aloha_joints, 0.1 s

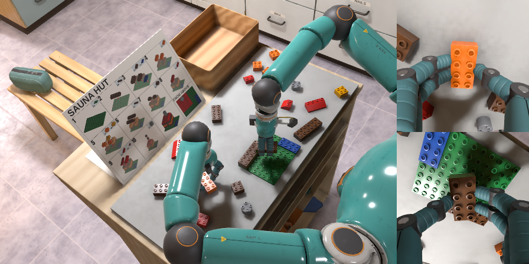R joints 133 45 -85 106 110 -84 -33, 421 3 944, 0 -1 -100, -51 86 -1, 25, tips 0 -20 145, 12 22 146, -12 22 146. L joints 119 69 -84 104 -78 84 -50, 511 187 896, 0 0 -100, -34 -94 0, 25, tips 0 22 145, 12 -21 146, -12 -21 146. Torso joints 383. Base. Camera 46 583 1951, 45 -40 -80, -77 -63 -13
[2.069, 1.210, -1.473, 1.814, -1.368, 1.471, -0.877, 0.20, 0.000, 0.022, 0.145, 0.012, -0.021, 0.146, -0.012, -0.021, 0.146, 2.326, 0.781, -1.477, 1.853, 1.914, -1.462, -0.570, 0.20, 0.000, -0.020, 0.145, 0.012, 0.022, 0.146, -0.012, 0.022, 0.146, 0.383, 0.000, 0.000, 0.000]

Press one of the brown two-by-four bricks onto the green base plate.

[2.069, 1.210, -1.473, 1.813, -1.368, 1.470, -0.877, 0.08, 0.000, -0.002, 0.134, 0.012, -0.002, 0.139, -0.012, -0.003, 0.139, 2.378, 0.678, -1.524, 1.778, 1.950, -1.418, -0.230, 0.08, 0.000, 0.003, 0.134, 0.012, 0.001, 0.138, -0.012, 0.004, 0.139, 0.383, 0.000, 0.000, 0.000]
